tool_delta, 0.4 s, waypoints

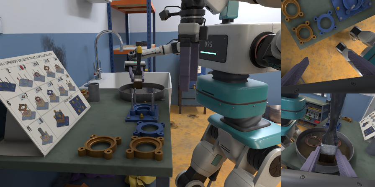R -23 259 1223, 12 42 -90, -99 -6 -16, 50. L 143 145 635, 0 100 0, 39 1 92, 128. Base. Camera 331, -1 27 96, 100 2 0

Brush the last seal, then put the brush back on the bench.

R518502492499499500490 L500500500 B500500500
